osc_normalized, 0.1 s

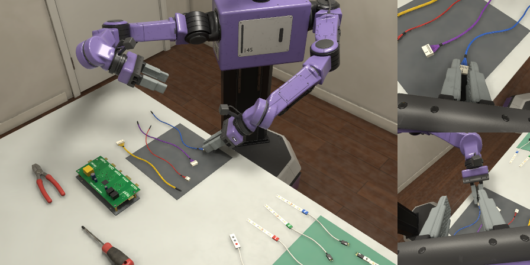R 456 -398 240, 15 86 -49, 98 -17 0, 45. L 517 -278 22, -15 -77 -62, -96 27 -11, 14. Camera 1472 -414 931, -75 8 -66, 15 99 -4

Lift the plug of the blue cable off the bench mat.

[0.000, 0.000, 0.000, 0.000, 0.000, 0.000, 0.04, 0.000, 0.000, 0.000, 0.000, 0.000, 0.000, 1.00]
